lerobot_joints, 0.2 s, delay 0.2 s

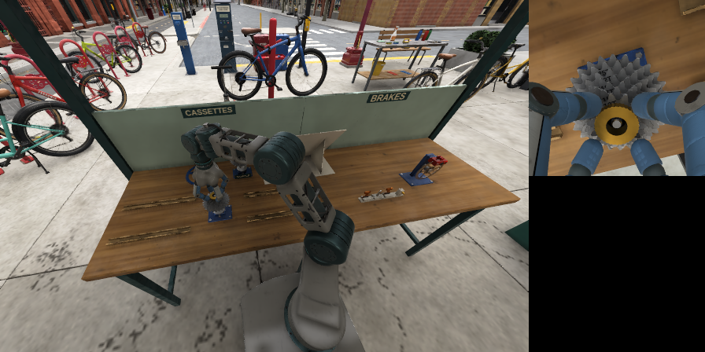R joints 28 -75 32 75 -1 73 -158, 517 253 151, 0 0 -100, -90 -44 0, 44, tips 0 -31 157, 31 0 157, 0 32 157, -32 0 157. Torso joints 595. Base. Head -12 45. Camera 20 146 719, 69 -15 -71, -21 -98 0
{"j1.pos": 28.2, "j2.pos": -74.7, "j3.pos": 32.1, "j4.pos": 74.5, "j5.pos": -1.0, "j6.pos": 73.5, "j7.pos": -158.4, "grip.pos": 28, "thumb_x.pos": 0.0, "thumb_y.pos": -31.3, "thumb_z.pos": 157.4, "index_x.pos": 31.2, "index_y.pos": 0.0, "index_z.pos": 157.2, "middle_x.pos": 0.0, "middle_y.pos": 31.9, "middle_z.pos": 157.4, "ring_x.pos": -31.7, "ring_y.pos": 0.0, "ring_z.pos": 157.3, "t1.pos": 594.8, "forward.pos": 0.0, "left.pos": 0.0, "turn_left.pos": 0.0, "pan.pos": -12.1, "tilt.pos": 45.1}

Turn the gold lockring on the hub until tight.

{"j1.pos": 28.2, "j2.pos": -74.7, "j3.pos": 32.1, "j4.pos": 74.5, "j5.pos": -1.0, "j6.pos": 73.5, "j7.pos": -158.3, "grip.pos": 15, "thumb_x.pos": 0.0, "thumb_y.pos": -21.3, "thumb_z.pos": 155.2, "index_x.pos": 20.3, "index_y.pos": 0.0, "index_z.pos": 154.7, "middle_x.pos": 0.0, "middle_y.pos": 19.7, "middle_z.pos": 154.0, "ring_x.pos": -20.0, "ring_y.pos": 0.0, "ring_z.pos": 154.0, "t1.pos": 594.8, "forward.pos": 0.0, "left.pos": 0.0, "turn_left.pos": 0.0, "pan.pos": -12.1, "tilt.pos": 45.1}
